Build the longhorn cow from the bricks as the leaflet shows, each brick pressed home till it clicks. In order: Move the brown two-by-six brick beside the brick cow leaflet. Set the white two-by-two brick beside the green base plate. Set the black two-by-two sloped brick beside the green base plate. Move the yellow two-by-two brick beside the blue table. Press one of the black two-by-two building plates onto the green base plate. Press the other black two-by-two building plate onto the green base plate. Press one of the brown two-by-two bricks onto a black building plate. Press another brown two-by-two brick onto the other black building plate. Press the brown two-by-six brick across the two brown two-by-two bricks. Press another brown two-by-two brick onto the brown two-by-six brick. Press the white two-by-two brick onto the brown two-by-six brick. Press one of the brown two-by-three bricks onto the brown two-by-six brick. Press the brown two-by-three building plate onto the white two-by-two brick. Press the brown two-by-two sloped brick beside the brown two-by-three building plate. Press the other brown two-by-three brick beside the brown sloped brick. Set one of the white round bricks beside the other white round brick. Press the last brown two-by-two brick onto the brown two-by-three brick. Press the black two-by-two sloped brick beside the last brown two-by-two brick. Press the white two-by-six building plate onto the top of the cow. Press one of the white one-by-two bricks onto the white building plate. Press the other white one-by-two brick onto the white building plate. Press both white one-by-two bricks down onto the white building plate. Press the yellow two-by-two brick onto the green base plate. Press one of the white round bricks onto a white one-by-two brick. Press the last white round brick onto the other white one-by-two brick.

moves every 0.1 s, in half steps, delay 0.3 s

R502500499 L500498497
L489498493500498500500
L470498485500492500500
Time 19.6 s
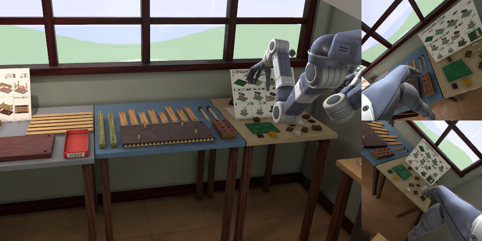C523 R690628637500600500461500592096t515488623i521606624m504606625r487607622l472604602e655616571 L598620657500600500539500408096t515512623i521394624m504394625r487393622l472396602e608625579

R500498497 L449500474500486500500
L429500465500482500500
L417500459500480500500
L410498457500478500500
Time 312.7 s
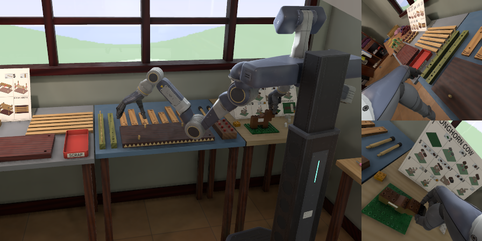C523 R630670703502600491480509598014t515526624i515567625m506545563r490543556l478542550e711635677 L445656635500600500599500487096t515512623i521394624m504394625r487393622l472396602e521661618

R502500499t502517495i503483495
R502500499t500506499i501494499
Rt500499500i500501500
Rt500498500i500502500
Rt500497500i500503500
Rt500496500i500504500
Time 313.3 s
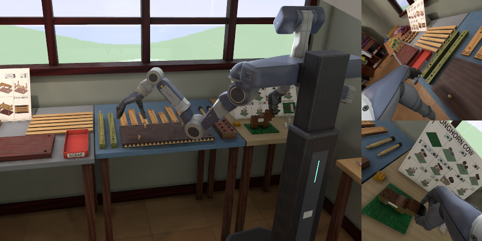C523 R630670703502600491480509598016t515525624i515568625m506545563r490543556l478542550e711635677 L445656635500600500599500487096t515512623i521394624m504394625r487393622l472396602e521661618

R502498499t500496500i500504500m500499505r500498504l500498504
Rm500498507l501497504
R500496497m500499509r500498507l500499504
R500484497m500500506r500500504l500500502
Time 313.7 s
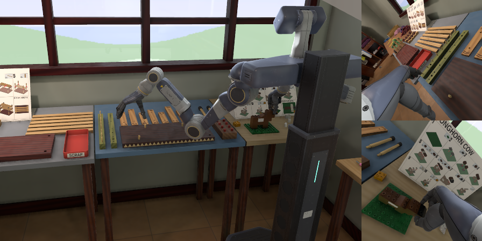C523 R630670703502600491480509598022t515521624i515573625m506544564r490543556l478542551e711635677 L445656635500600500599500487096t515512623i521394624m504394625r487393622l472396602e521661618

R502468499m500501504r500500502l500500502e496480514
R502456499r500500502e494474518
R500452497t500499500r500500502l501500502e492474519
R500460497m500500501r500500502
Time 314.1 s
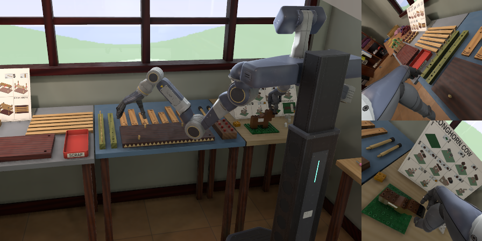C523 R630667703502600491480509598024t514520624i515574625m506543573r490541562l478540556e710633678 L445656635500600500599500487096t515512623i521394624m504394625r487393622l472396602e521661618

R502472499r500500502l500500502
R502486499
R502496499r500499501
Rl501500501
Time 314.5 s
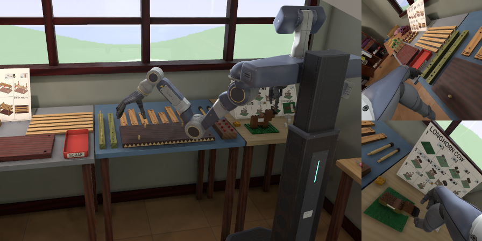C523 R630658703502600491480509598025t514519624i515574625m506543574r490541565l479540558e709628681 L445656635500600500599500487096t515512623i521394624m504394625r487393622l472396602e521660618

hold
B500501499
Rl500499501 B501508492
B502520480
B504534466
